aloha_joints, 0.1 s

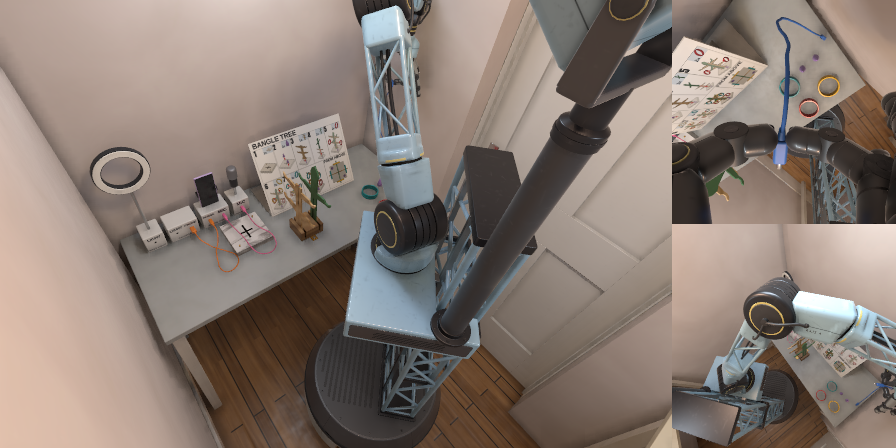R joints 56 35 -45 85 29 76 74, 144 -696 1254, 8 7 -99, -100 -1 -8, 6, tips 0 -17 157, 30 95 176, 0 12 160, -30 98 175. Torso joints 618. Camera 182 620 1902, 6 -66 -74, -98 -16 7
[0.974, 0.618, -0.783, 1.479, 0.513, 1.321, 1.297, 0.04, 0.000, -0.017, 0.157, 0.030, 0.095, 0.176, 0.000, 0.012, 0.160, -0.030, 0.098, 0.175, 0.618]

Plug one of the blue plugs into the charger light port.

[0.963, 0.581, -0.792, 1.447, 0.480, 1.385, 1.297, 0.00, 0.000, -0.005, 0.151, 0.030, 0.094, 0.177, 0.000, -0.009, 0.146, -0.030, 0.098, 0.176, 0.618]
